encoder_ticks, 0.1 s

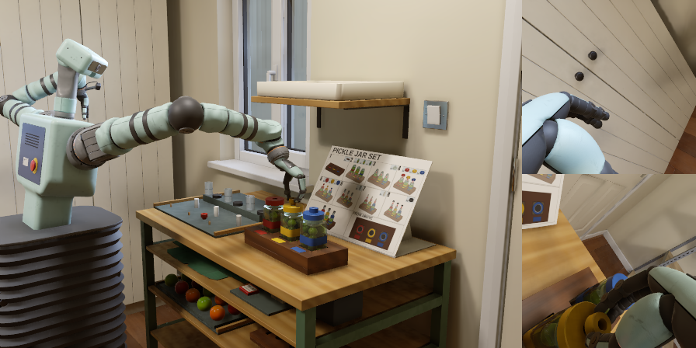R joints 110 94 -114 85 -136 95 -111, 492 -592 169, -6 -1 -100, 12 -99 0, 17, tips 13 23 104, 20 52 105, 6 53 105. L joints 125 126 -77 131 -161 155 -160, 306 467 346, 0 -1 -100, -41 -91 1, 81, tips 13 10 103, 18 -89 104, 3 -90 105. Torso joints 199. Base. Camera -505 -1668 525, 62 76 -19, 77 -63 -1
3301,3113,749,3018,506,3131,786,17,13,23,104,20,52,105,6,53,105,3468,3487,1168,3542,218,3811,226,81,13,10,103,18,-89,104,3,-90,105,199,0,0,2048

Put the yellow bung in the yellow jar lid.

3296,3098,747,3001,509,3152,806,2,14,38,99,19,45,103,5,45,101,3467,3487,1169,3543,217,3812,225,81,13,10,103,18,-89,104,3,-90,105,199,0,0,2048
